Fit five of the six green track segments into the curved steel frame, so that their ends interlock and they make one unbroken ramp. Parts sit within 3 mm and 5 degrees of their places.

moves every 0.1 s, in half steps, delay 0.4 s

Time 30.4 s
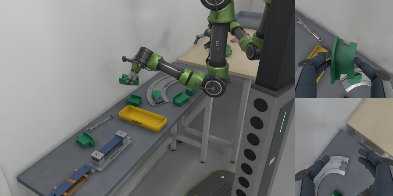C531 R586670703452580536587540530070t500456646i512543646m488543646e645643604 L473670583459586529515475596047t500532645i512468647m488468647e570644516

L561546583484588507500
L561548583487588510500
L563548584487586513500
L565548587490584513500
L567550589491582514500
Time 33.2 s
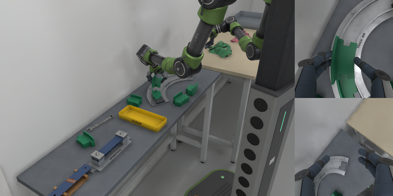C531 R586670703451580536587540529070t500456646i512543646m488543646e645643604 L509702634500592540597510479047t500532645i512468647m488468647e543638547

L499524496
L500516494501498501500
L499510496
L501506496
hold
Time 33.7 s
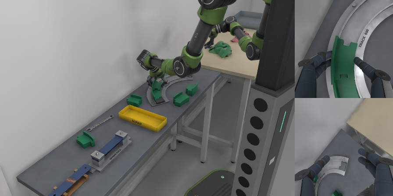C531 R586670703451580536587540529070t500456646i512543646m488543646e645643604 L509710634500592540597510479047t500532645i512468647m488468646e543637548

L500500497
L500500497
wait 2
Lt500488497i500511498m500510498
L500500497499500501500t500501500i500501500m500501500
Lt500501500i500499500m500499500
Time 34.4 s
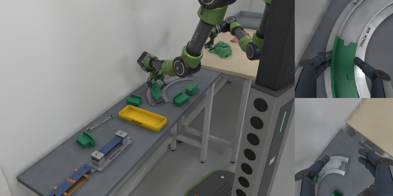C531 R586670703451580536587540529070t500456646i512543646m488543646e645643604 L509712634499591540597510479047t500532645i512468647m488468646e543637548

L500496497t500502500i500497500m500497500
L500484497500504500500t500503500i500496500m500496500
L499466493503512503500t500508500i500492500m500492500
L488446481504528510500t500509500i500492500m500492500
L476434464508544520500
L458438437511558531500
L442454412514564540500
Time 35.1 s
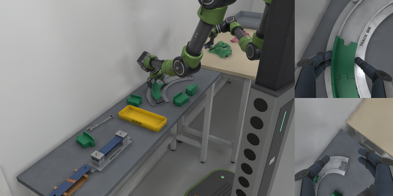C531 R586670703451580536587540530070t500456646i512543646m488543646e645643604 L509711634499592540597510479053t500536645i512465647m488465647e543637548

L428474392512562544500
L418486382509556544500
L414494377502550537500
L411498377495546532500
L411500377488544525500
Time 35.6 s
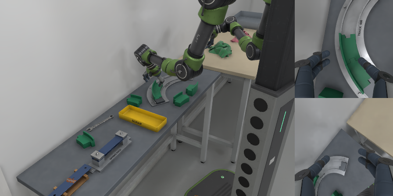C531 R586670703451580536587540530070t500456646i512543646m488543646e645643604 L502699625498589546582528450069t500544645i512457647m488458647e545639542

L411502377483544520500
L410502376477544514500
L408502377473546510500
L408502377473546507500
L408502377475548503500
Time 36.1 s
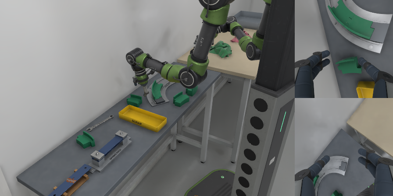C531 R586670703451580536587540530070t500456646i512543646m488543646e645643604 L484697599494586550546547425070t500544645i512457647m488458647e548642531

L408504377476548501500
L408504377479550501500
L410504379483552503500
L410504376489552503500
L410504376493554504500
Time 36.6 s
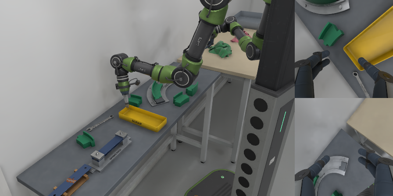C531 R586670703451580536587540530070t500456646i512543646m488543646e645643604 L464698572503594535513535407070t500544645i512457647m488458647e538640531

L410504376497554506500
L410504376498554507500
L411504377503552509500
R501500499 L415504384504550507500
L423504396507546507500
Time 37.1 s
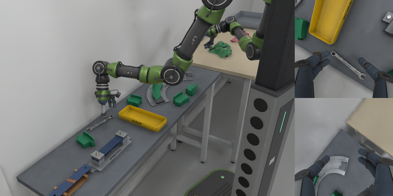C531 R586670703451580536587540530070t500456646i512543646m488543646e645643604 L445699545514597522476524406070t500544645i512457647m488458647e525635528

L437502413506538506500
L453502432504528507500
L472500460501516504500
L487498481
hold
